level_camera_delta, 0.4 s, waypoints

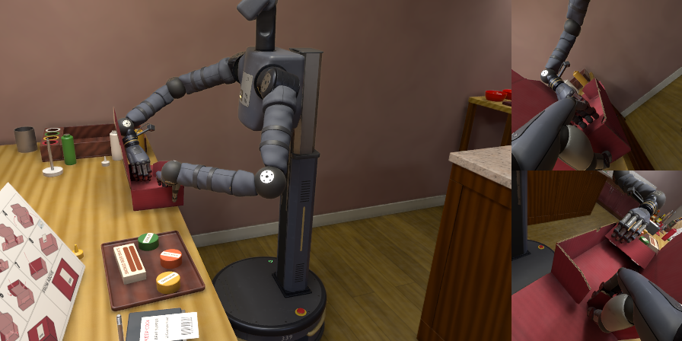R -424 682 1606, 12 99 5, 54 -2 -84, 0, tips 16 37 124, 21 53 126, 4 51 124, -12 47 121, -27 49 109. L -281 651 1402, -11 93 35, 27 36 -89, 59, tips 15 -14 124, 21 -88 125, 4 -89 125, -12 -84 121, -28 -83 109. Base. Camera 1480, 1 37 93, 100 -2 0

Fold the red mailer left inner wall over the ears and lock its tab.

R500511503501500499499t499503499i499495498m500501501r499499500l500501500 L499512496486499495486t500492500i500508501m500506500r500501501l500502500 B500500500
